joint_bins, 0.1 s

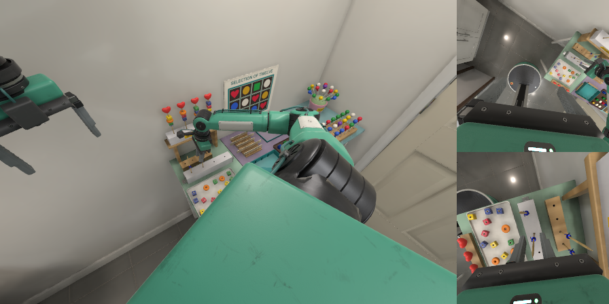R joints 27 63 -41 102 71 -75 -37, 527 -410 135, 10 18 -98, 90 -44 1, 30. L joints 111 11 -86 94 -69 96 -95, 497 -58 527, 0 0 -100, 0 -100 0, 110. Torso joints 767. Camera 102 -66 775, 39 -53 -75, -80 -59 0

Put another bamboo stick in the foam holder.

129 127 129 130 124 126 146 69 128 128 128 128 128 128 128 255 128
